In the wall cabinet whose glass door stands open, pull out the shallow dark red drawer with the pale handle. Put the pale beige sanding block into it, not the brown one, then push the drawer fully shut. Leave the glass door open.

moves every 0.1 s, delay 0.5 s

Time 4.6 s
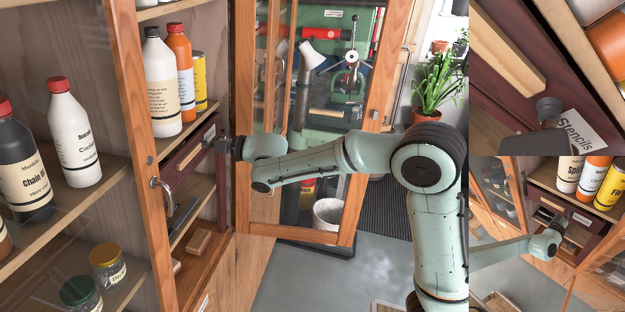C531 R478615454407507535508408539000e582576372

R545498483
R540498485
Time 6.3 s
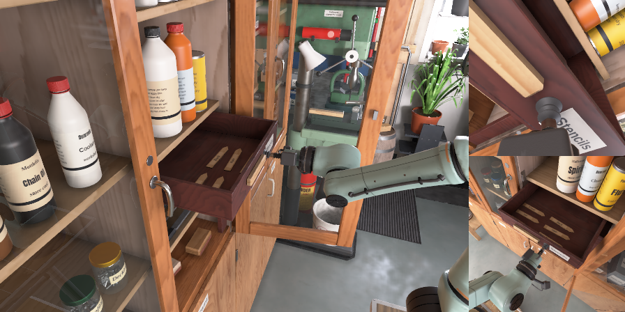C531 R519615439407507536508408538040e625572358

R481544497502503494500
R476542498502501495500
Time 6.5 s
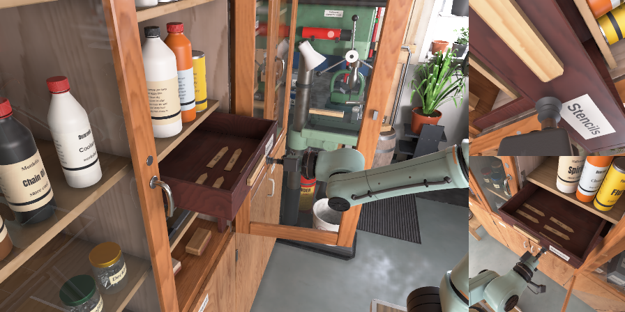C531 R522620437410515541503408539040e627573356

R472540499503500496500
R470538499503499498500
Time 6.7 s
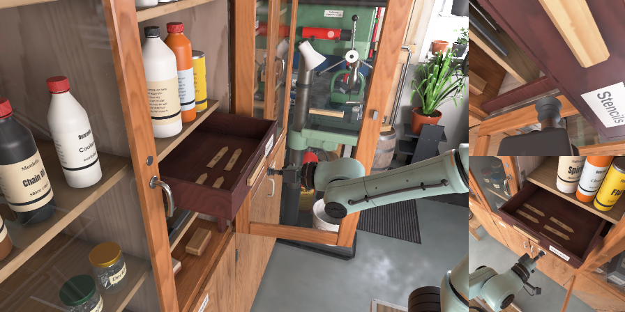C531 R522629435414521546498408538040e625573354

R469537499503498499500
R468537500504498499500
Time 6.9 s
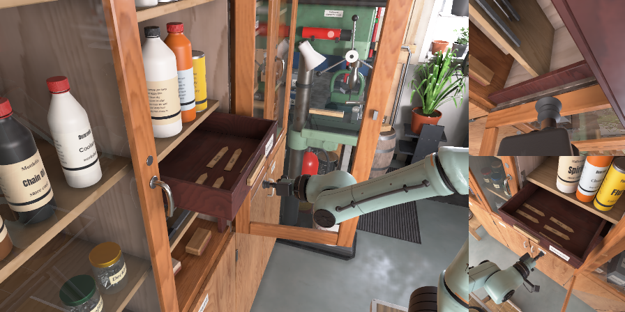C531 R519639435417526549494408538040e618572356

R468537500504498499500
R470538499504498499500
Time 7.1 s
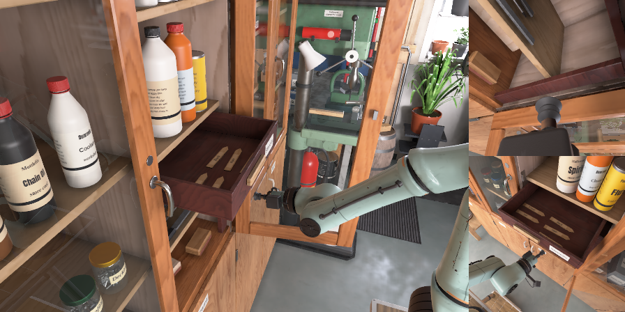C531 R513648435418528550491407536040e608572361

R471539497505499500500
R472540496506499500500
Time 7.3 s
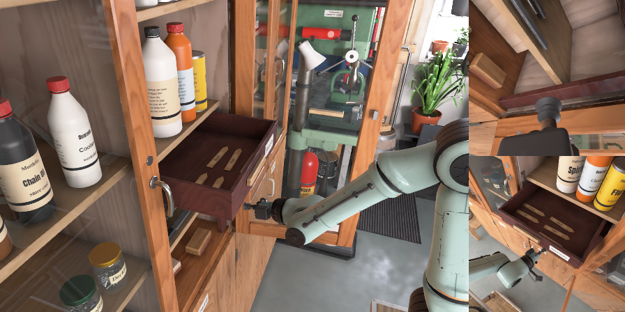C531 R506657434418528550489406534040e596573367

R473541495507498499500
R475541495507498499500
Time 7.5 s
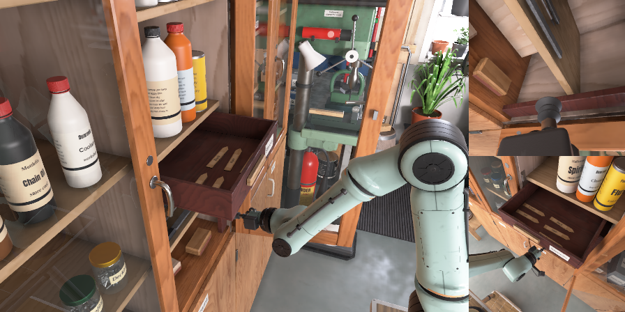C531 R498666435417527549488406530040e585576373

R475541494506499500500
R475541494506499500500
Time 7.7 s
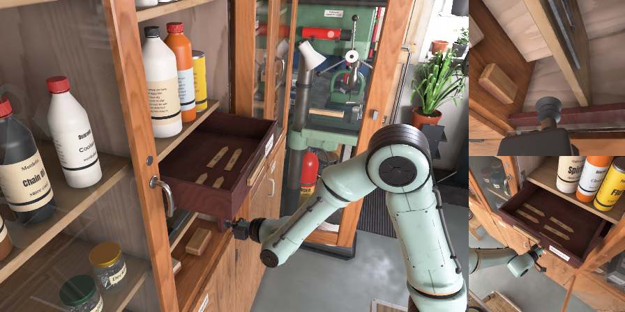C531 R491675435417526549487405527040e573581378

R477538495507499499500
R480534496506499499500
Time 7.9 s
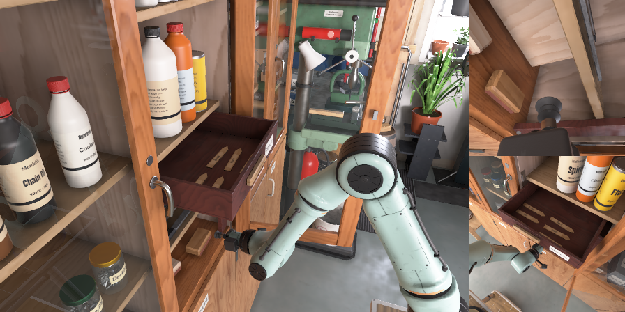C531 R485684434416524550486404522040e562587381

R485526496504499500500
R489518497503500500500
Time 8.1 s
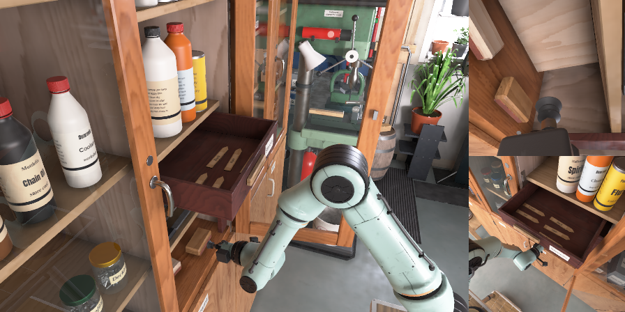C531 R479694433416522550485403517040e551595384

R495509498502500500500
hold
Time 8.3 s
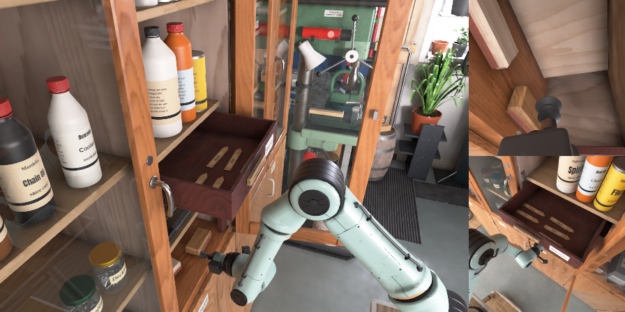C531 R473703432416520550484402512040e541603385

hold
hold
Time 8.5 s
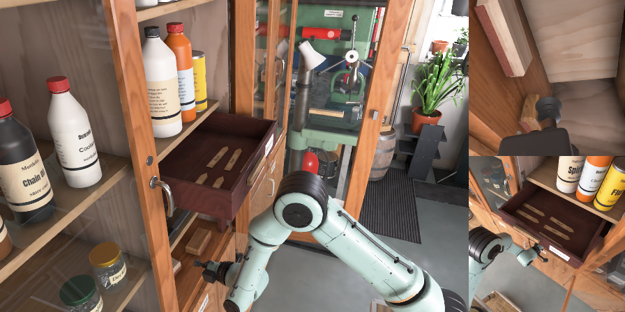C531 R469710431415518550484402508040e534611386

R493505497500500500460
R486513496
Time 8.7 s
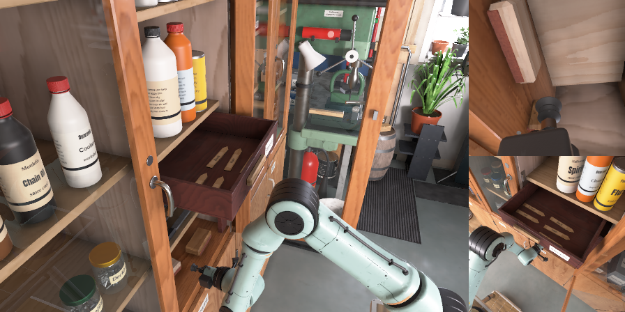C531 R466714430415517551484402506040e530616385

R480517496
R476517497e488522502
R476514501
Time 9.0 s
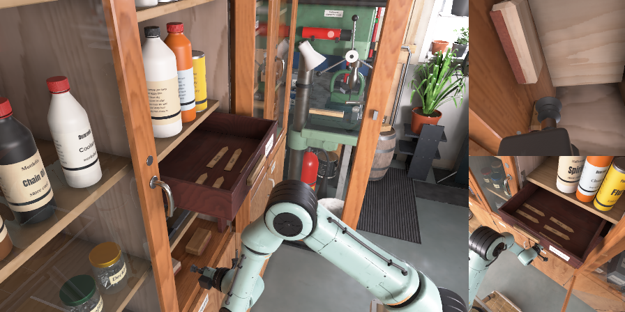C531 R466714430415517550484401506040e530617385

R479510505500499500500
R483504506
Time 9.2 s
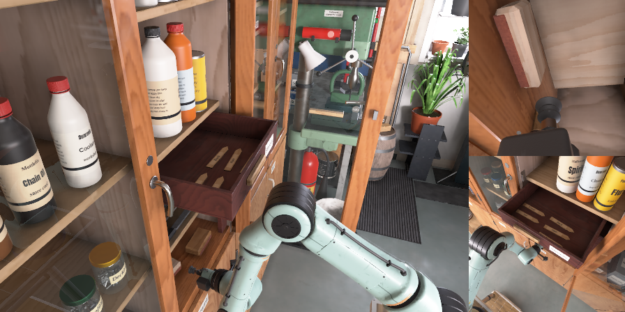C531 R464716430415517550484401506040e529618385

R488501506
R493499504
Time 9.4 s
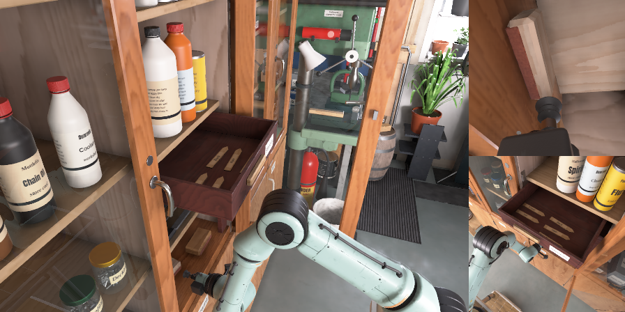C531 R459720429415517550484401506000e526622385

R497499502
R499499501
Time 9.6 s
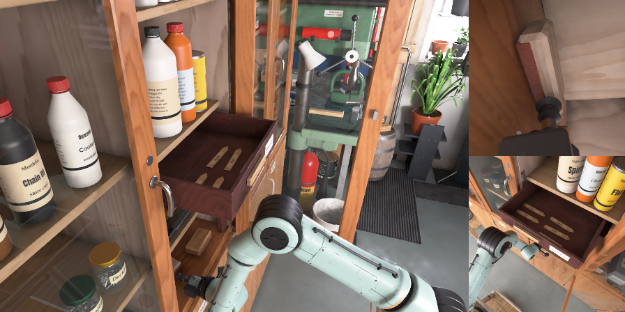C531 R454723430415517550484401506000e523627386

R500499500
hold
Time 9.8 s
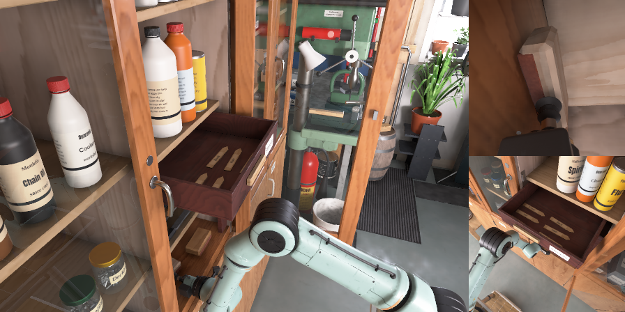C531 R450724431415516550484401505000e522630386

hold
R506492495
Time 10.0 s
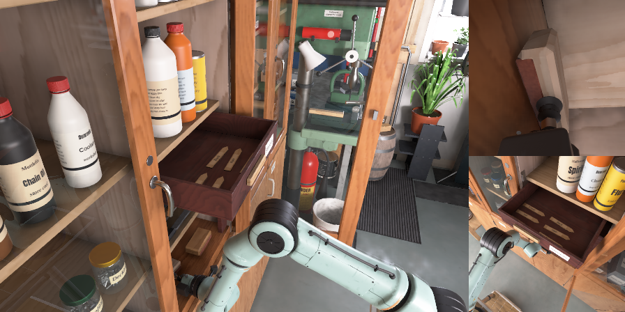C531 R449724432415517550484401505000e522630387

R513483490500501499500
R519474483500502499500
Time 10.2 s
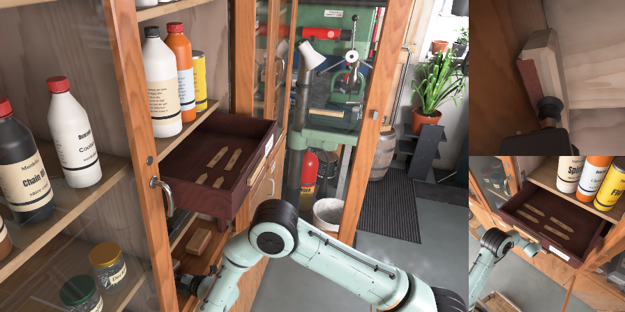C531 R448725432415517550484401505000e522631387

R523469477499502500500e517466486
R526464474499502499500e522461485
R529461475
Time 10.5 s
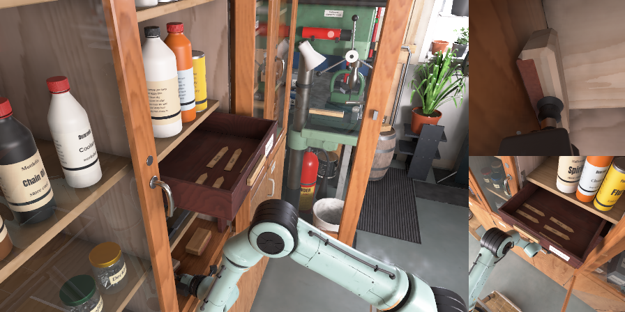C531 R449724432415517550484401505000e522631387

R532459478499501499500
R533458482499500498500
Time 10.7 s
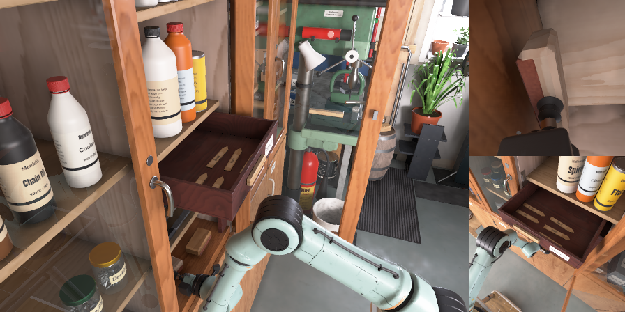C531 R452720429416518551483402506000e523627385

R534458485499498498500
R535458487498498498500
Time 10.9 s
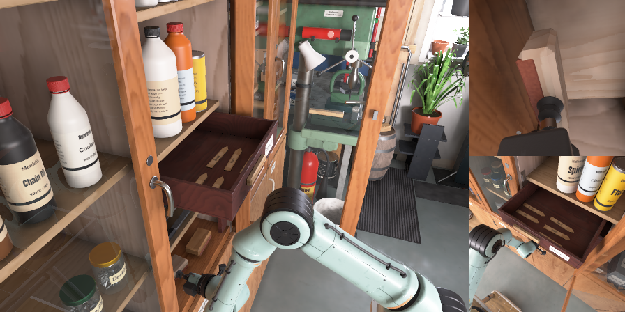C531 R457713424416518552483402507000e527619382

R535458487498498497500
R535458487498497497500
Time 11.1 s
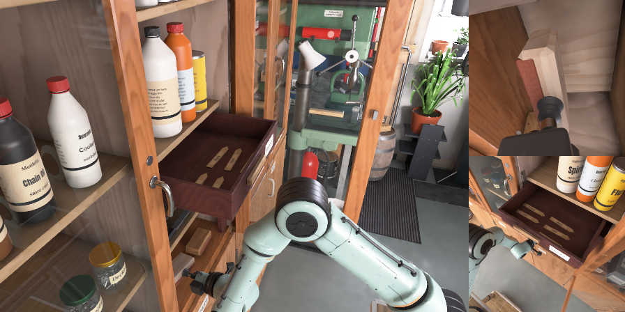C531 R464704418417520552481402507000e533610378

R534458488499497497500
R534457489499497497500
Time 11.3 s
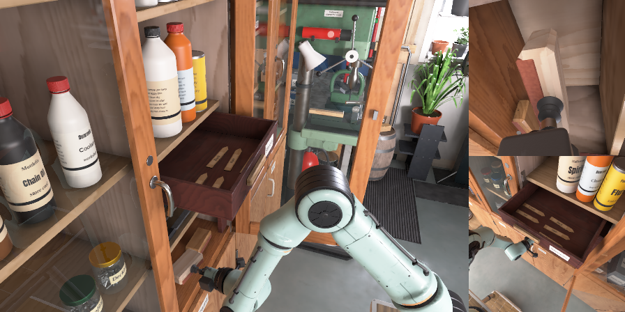C531 R471695414417522551480402508000e541600374

R534457490498497497500
R534457490498497497500
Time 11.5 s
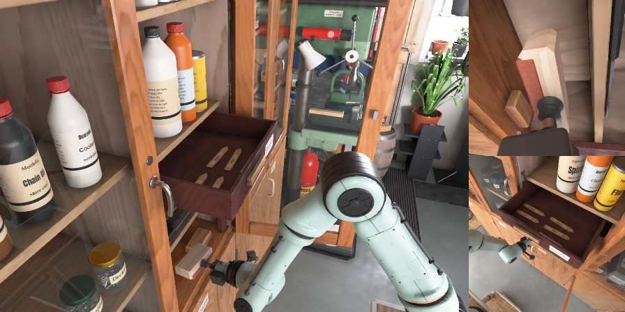C531 R479686412417524550478403509000e552591371

R533456490499497497500
R533456491499497497500
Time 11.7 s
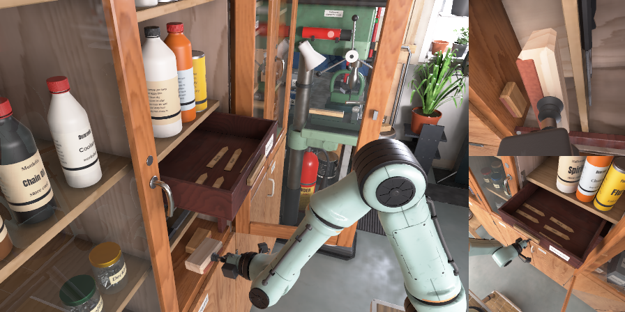C531 R487677409416527547475404510000e565583368

R532456493498497497500
R531456493498497497500
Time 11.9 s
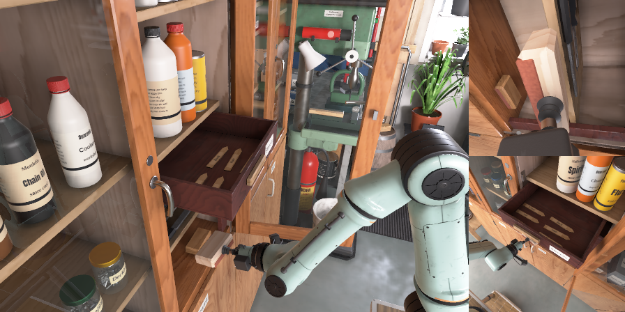C531 R495667406416529545472404510000e580577364

R527459494499497497500
R523462495499497498500
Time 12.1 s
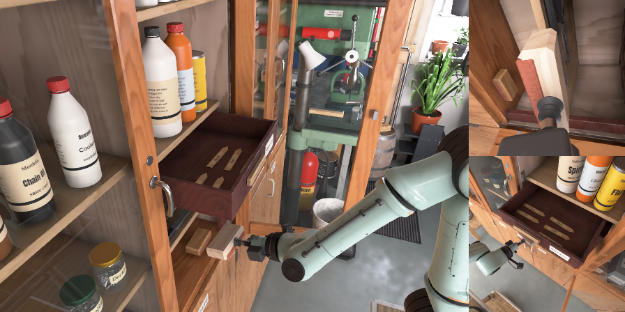C531 R502658404415532543470405511000e597573361

R522462496499497498500e516515443
R523458498499497497500e511517448
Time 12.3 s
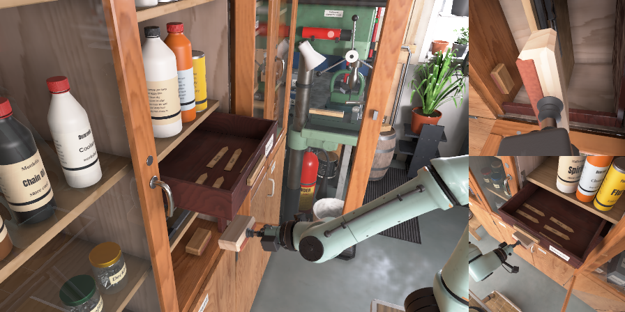C531 R510648402415534541468406511000e614572358

R523453501499497496500e507515459
R519450504499497497500e502510474
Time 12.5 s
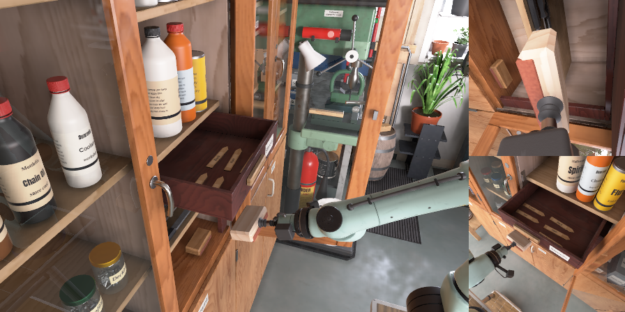C531 R517638401415536538465407512000e629573352

R512452509498498497500
R502457515
